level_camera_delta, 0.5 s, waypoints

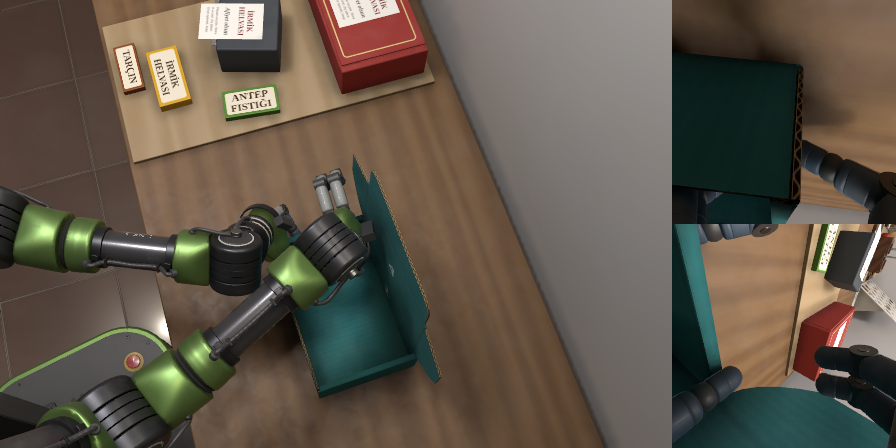R 7 1097 464, -5 55 83, -37 -79 50, 53, tips 0 -40 131, 12 30 130, -12 30 131. L -54 1181 406, 48 87 10, -30 5 95, 8, tips 0 14 130, 12 -12 130, -12 -10 130. Base. Camera 1208, 0 94 35, 100 0 0

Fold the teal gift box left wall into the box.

R514484386489511515496t500506499i500500500m500499500 L502481499500498502522t500513500i500487501m500485500 B500500500
